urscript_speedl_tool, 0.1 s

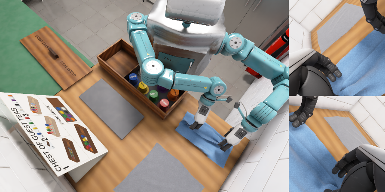R 289 793 241, -1 100 1, -47 0 -88, 36, tips 16 24 124, 21 73 125, 4 77 125. L 413 792 149, 0 100 0, 64 0 76, 42, tips 15 -19 124, 21 -75 125, 4 -77 125. Base. Camera 844, 3 90 43, 100 -3 0

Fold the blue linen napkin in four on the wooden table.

speedl(in_tool([0.007, -0.003, 0.049, 0.00, 0.00, 0.00]), a=5) # right
rq_move(132) # right
set_thumb([0.000, 0.000, 0.000]) # right
set_index([0.000, 0.000, 0.000]) # right
set_middle([0.000, 0.000, 0.000]) # right
speedl(in_tool([0.008, 0.009, 0.043, 0.00, 0.00, 0.00]), a=5) # left
rq_move(176) # left
set_thumb([0.011, -0.123, -0.020]) # left
set_index([0.000, 0.072, -0.008]) # left
set_middle([0.000, 0.038, -0.008]) # left
set_base([0.000, 0.000, 0.00])
